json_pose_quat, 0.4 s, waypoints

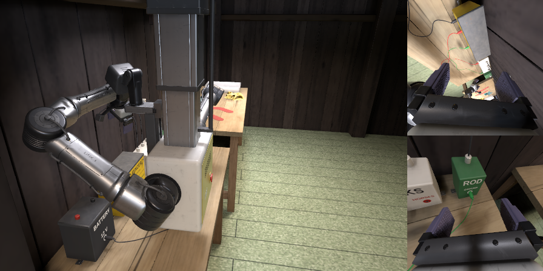R 227 -834 191, 74 -44 -51, -26 -88 39, 94. L 304 -151 488, 24 -35 -91, 80 -46 39, 94. Base. Camera -209 871 887, 14 -91 -39, -99 -16 0
{"right": {"position": [0.227, -0.834, 0.191], "rotation": [0.240, 0.868, -0.031, 0.434], "gripper": 0.094}, "left": {"position": [0.304, -0.151, 0.488], "rotation": [0.215, 0.854, 0.474, 0.022], "gripper": 0.094}, "base": [0.000, 0.000, 0.000]}

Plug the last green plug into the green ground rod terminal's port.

{"done": true}
